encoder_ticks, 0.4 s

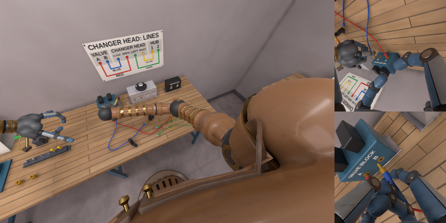R joints 11 51 -83 91 10 -85 -104, 760 122 78, 67 -1 -75, -75 0 -67, 0, tips 0 25 139, 14 -1 181, 0 -22 99, -15 -1 181. L joints 81 72 -89 102 100 -68 -49, 667 389 211, 26 -56 -79, -32 72 -62, 26, tips 0 23 163, 146 0 157, 0 -23 163, -146 0 158. Torso joints 393. Base. Camera 103 -28 808, 52 -26 -81, -44 -90 0
2178,2631,1098,3088,2166,1077,861,0,0,25,139,14,-1,181,0,-22,99,-15,-1,181,2965,2865,1041,3212,3190,1269,1486,26,0,23,163,146,0,157,0,-23,163,-146,0,158,393,0,0,2048

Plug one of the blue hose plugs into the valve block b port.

2176,2620,1088,3060,2152,1109,866,0,0,34,123,5,0,177,0,-23,104,-6,-1,177,2966,2864,1040,3213,3189,1269,1486,26,0,24,163,146,0,157,0,-23,162,-145,0,157,393,0,0,2048
